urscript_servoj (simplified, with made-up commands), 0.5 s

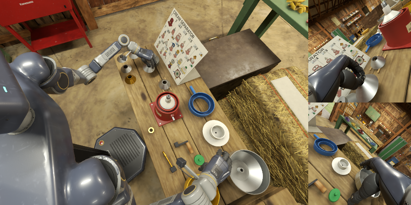R joints 97 41 -60 118 55 -79 -7, 423 -400 216, 25 0 -97, 97 0 25, 96, tips 15 -12 123, 21 106 124, 4 106 125, -13 107 122, -28 104 102. L joints 50 41 -46 69 81 -72 -66, 576 231 96, 21 -30 -93, -54 76 -37, 0, tips 15 -38 124, 23 -54 125, 6 -53 125, -10 -42 59, -22 -41 54. Torso joints 536. Base. Camera 229 -263 864, 23 32 -92, 80 -60 -1
right: servoj([1.6925, 0.7087, -1.0387, 2.0668, 0.9584, -1.3834, -0.1259])
right: rq_move(0)
right: set_thumb([0.015, -0.012, 0.123])
right: set_index([0.021, 0.106, 0.124])
right: set_middle([0.004, 0.106, 0.125])
right: set_ring([-0.013, 0.107, 0.122])
right: set_little([-0.028, 0.104, 0.102])
left: servoj([0.8727, 0.7159, -0.8016, 1.2130, 1.4140, -1.2498, -1.1552])
left: rq_move(255)
left: set_thumb([0.015, -0.038, 0.124])
left: set_index([0.023, -0.054, 0.125])
left: set_middle([0.006, -0.053, 0.125])
left: set_ring([-0.010, -0.042, 0.059])
left: set_little([-0.022, -0.041, 0.054])
set_torso([0.536])
set_base([0.000, 0.000, 0.0000])

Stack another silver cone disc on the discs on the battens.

right: servoj([1.6926, 0.7094, -1.0378, 2.0674, 0.9597, -1.3840, -0.1253])
left: servoj([0.6635, 0.6758, -0.8606, 1.2629, 1.2968, -1.0311, -0.9689])
left: set_thumb([0.015, -0.045, 0.122])
left: set_index([0.023, -0.052, 0.124])
left: set_middle([0.006, -0.050, 0.124])
left: set_ring([-0.010, -0.043, 0.058])
left: set_little([-0.022, -0.041, 0.053])
set_base([0.000, 0.000, -0.0001])
